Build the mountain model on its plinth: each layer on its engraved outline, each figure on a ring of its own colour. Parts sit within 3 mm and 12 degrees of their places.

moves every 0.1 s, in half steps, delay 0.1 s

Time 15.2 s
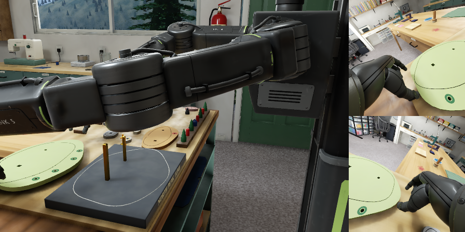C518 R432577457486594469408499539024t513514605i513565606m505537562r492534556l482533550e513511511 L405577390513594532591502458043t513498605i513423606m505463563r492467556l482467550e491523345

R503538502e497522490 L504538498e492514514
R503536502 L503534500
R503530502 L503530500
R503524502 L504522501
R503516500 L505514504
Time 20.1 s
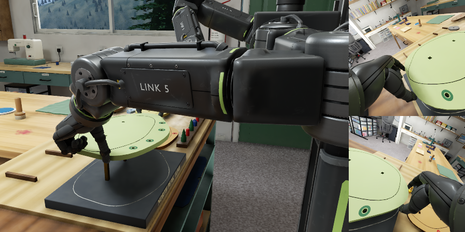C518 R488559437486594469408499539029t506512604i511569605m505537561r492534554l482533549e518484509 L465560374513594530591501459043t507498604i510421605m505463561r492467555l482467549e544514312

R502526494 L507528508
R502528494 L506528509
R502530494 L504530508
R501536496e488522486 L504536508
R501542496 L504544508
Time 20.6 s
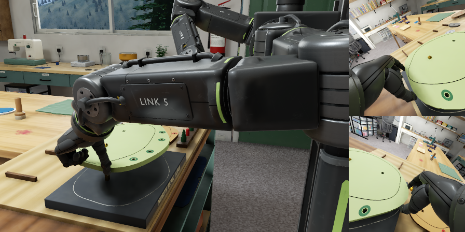C518 R488566437486594468408499539029t506512604i511569605m505537561r492534554l482533549e516489508 L465566375513594530591501459043t507498604i510421605m505463561r492467555l482467549e543513312

R501552496 L506552509
R499558494 L507560508
R502558494 L507558508
R502552494e488538483 L504552508
R502540494 L504540508
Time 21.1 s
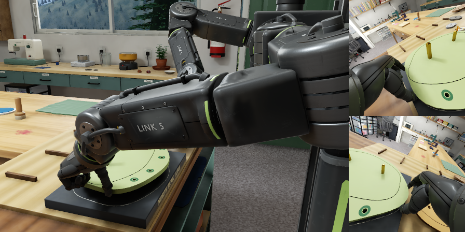C518 R488577437486594468408499539029t506512604i511569605m505537561r492534554l482533549e513496506 L465578375513594531591501459043t507498604i510421605m505463561r492467555l482467549e540513312

R501528496 L506528509
R501516496 L507516508
hold
hold
hold
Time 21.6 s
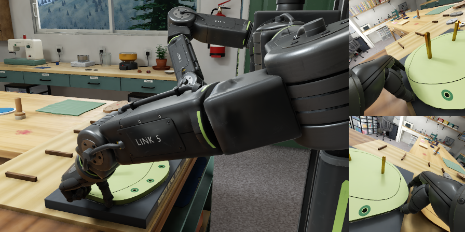C518 R488582437486594468408499539029t507512604i511569605m505537561r492534554l482533549e512500505 L465583375513594530591501459043t507498604i510421605m505463561r492467555l482467549e538513313

R503500500t504502500i501498500 L503498502
R504500505t499500500i500499500 L500498497t505503501i503499501
R506498509t500499500i500501500 L499498494t505505501i503497501m500500501r500500501l500500501
R506496512t499498500i500502500 L499496492t504506500i502496500
R508494513t499497500 L499492492t503505500i502497500
R506492512t501497500 L499490492500500500500m500500501
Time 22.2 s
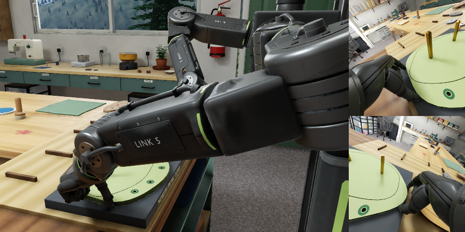C518 R488582438486594468408499538030t507511604i511570605m505537561r492534554l482533549e512500506 L464583373513594531591501459049t512502605i512418606m505463562r492467555l482467550e538513313

Rt503498500i501500500m500500501r500500501l500500501 L499492494t500501500
Rt505499500 Li500501500
Ri501499500
Ri501500500
R503498502t502500500i501500500
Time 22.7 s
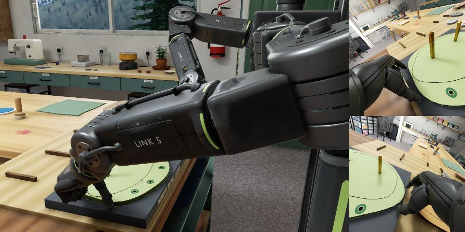C518 R489581440486594468408499538033t511508604i512571605m505537562r492534555l482533550e513500507 L464582372513594531591501459051t513504605i513418606m505463562r492467556l482467550e538513313

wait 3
L502498501
hold
hold
R502490504 L502476501e510506500
R503482510t500497500i500502500 L502450507t500498500i500502500
R503478530500498500500t500494500i500506500e513496542 L505422526t500493500i500508500
R505480554500496500500e524500572 L509406549t500489500i500511500
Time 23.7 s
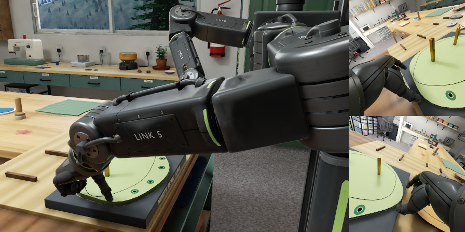C518 R489580440486594468408499538034t513507604i513572605m505537562r492534555l482533550e513499508 L464577373513594531591501459050t512503605i513419606m505463563r492467556l482467550e540514312

R505486584500494500500e538494590 L511408576500498500500t500490500i500510500
R505490604500494500500e550482600 L513420600t500490500i500510500
R505494614500494500500e565492613 L514440615500496500500t500491500i499511500
R506494616500494500500e581510625 L514456625t500491500i499510500
R507496618500492500500e599528631 L516472629502496501500t500492500i500506500
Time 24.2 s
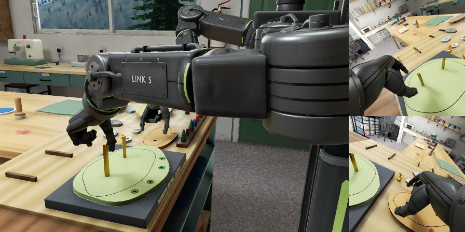C518 R490577460487594467406499534042t513502604i513576605m505537562r492534555l482533550e522497527 L466560391513594530592500460026t512488605i512436606m505463563r492467556l482467550e535513313

R507498618500492500500e611534622 L517480632502496501500t500501499i500503499
R509500619500492500500e624542612 L517488635502496501500t500501499i500503499m500500499r500500499l500500499
R508500620500494500500e630540597 L517494635502496501500t500497500i500501500m499500500r500499500l500499500
R506500619500494500500e630536579 L517496635502496501500t500497500i500501500m500500499r500500499
R506500619502494501500e629534564 L517498635502496501500l500500499
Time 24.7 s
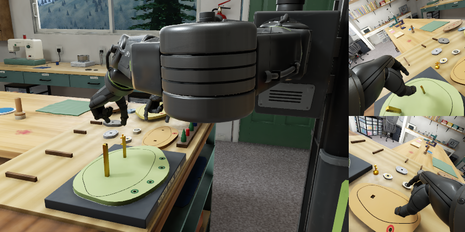C518 R491577485489594466404499529042t513502604i513576605m505537562r492534555l482533550e546504553 L468557420512594531593501463019t512484604i513441605m505464562r492466555l482467550e512513324

R506498619502494501500e625522550 L515498634502496501500t500498500i500499500m500500501r500500501l500501500
R506500619500494500500e615522536 L515498634502496501500i500499500m500500501r500500501
R506500619500492500500e604516525 L517498632502496501500l500500501
R507500618500492500500e592516516 L518498633502496501500
R506498616502492501500e580510510 L517498632502496501500
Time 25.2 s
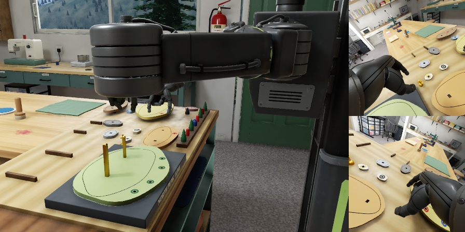C518 R492577511491594466403499524042t513502604i513577605m505537562r492534555l482533550e572510564 L471557449511594532594501465017t513481604i513440605m505464563r492466556l482468550e489513347

R506498616502494501500e570510507 L517498632502494501500
R505498618502494501500e553508502 L517500632e464486645
R505498618502492501500e531504498 L517500632502496501500e475476644
R506498616502492501500e530502500 L515504631502496501500e488482640
R506498616502492501500 L513510630502496501500e499482636
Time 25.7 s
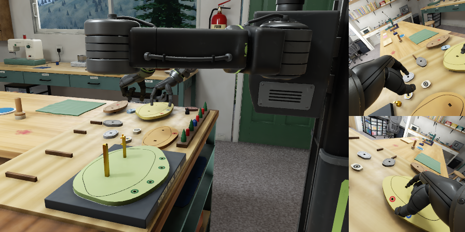C518 R492577537493594466402499518042t513502604i513577605m505537562r492534555l482533550e587512565 L474557478510594532595501468017t513481604i513440605m505464563r492466556l482467550e478511378

R507498615502494501500 L513520627502496501500e510486637
R505496614502492501500 L513528624502496501500e520500634
R505498604 L511544613e524522618
R504498595500494500500e492502501 L510556597503496502500e528538603
R503498580500494500500e480506500 L506564572e527552575
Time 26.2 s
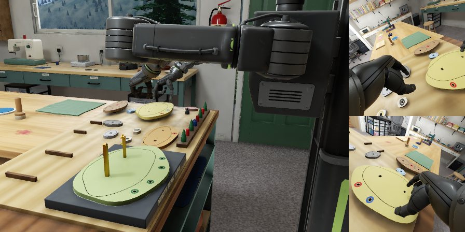C518 R493577561494594466401499514042t513502604i513577605m505537562r492534555l482533550e589512565 L477563505509594532596501471017t513481604i513440605m505464563r492466556l482467550e480510408

R502496564 L504566548e522560551
R503498547502496501500 L502558524e514548528
R502498534 L501546508
R501498518 L500528500
hold
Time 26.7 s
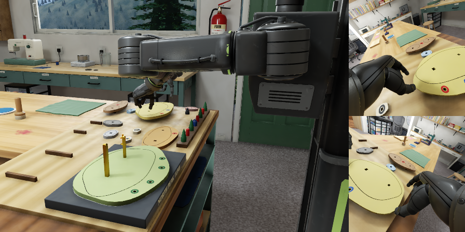C518 R494577574495594465401498511042t513502604i513577605m505537562r492534555l482533550e586514565 L478575514508594533596502472017t513481604i513440605m505464563r492466556l482467550e484520419

hold
L500500497
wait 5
R502498494 L500498493
hold
hold
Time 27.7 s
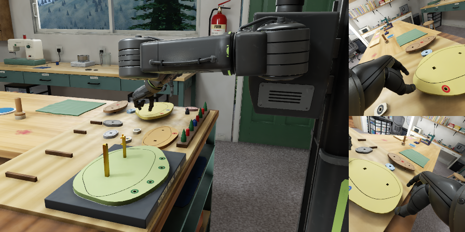C518 R494577574495594466401498511042t513502604i513577605m505537562r492534555l482533550e586514565 L477577514507594534596502472017t513481604i513440605m505464563r492466556l482467550e484521419

hold
hold
R500512497501500498500 L500516497
R498526499 L500532497
R498534499 L501540496
R500532497 L502538497
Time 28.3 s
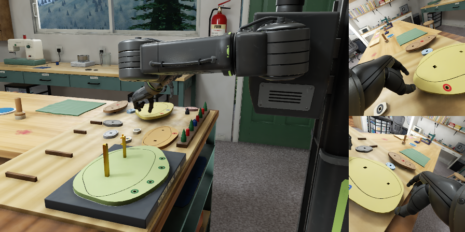C518 R494580574496594466401499510042t513502604i513577605m505537562r492534555l482533550e585514565 L477579514507594534596503472017t513481604i513440605m505464563r492466556l482467550e484522419

R501528498 L502532497
R502522497 L502526497
R501514496 L501514498
R500506493 L502506501
R500500493 L502500504e506516505
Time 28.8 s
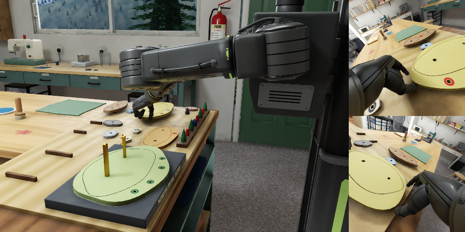C518 R493586574496594466401499510042t513502604i513577605m505537562r492534555l482533550e583516565 L477586514507594534596503472017t513481604i513440605m505464563r492466556l482467550e485527419

R500498490 L504498505e508522506
R500496487 L504498508e510524507
R498496486 L506500509e510522510
R498496483 L506498512e510518510
R498498483t501500501 L506498512e512522514
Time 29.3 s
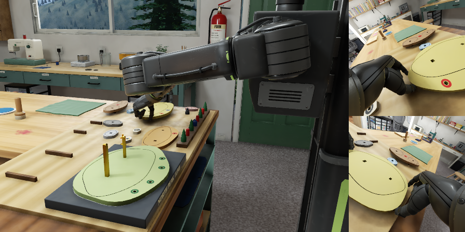C518 R493586573496594466401499511042t511502604i512577605m505537562r492534555l482533550e583516565 L478586515507594533596502472017t512481604i513440605m505464563r492466556l482467550e486530420

R499498484t503500501 L506498509t502499500
Lt504499500
Rt507504501i503498501 Lt506498500i502503500
Rt506503501i503497501 Lt505497500i501503500m500500499r500500499l501500499
Rt505503501m500500499l501500499 Lt504497500
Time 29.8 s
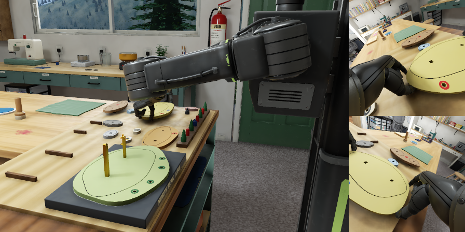C518 R493586571495594466401499511047t508498604i510579605m505537562r492534555l482533550e583515565 L478586516507594533596503472020t508483604i512438605m505463562r492466555l482467550e487533420

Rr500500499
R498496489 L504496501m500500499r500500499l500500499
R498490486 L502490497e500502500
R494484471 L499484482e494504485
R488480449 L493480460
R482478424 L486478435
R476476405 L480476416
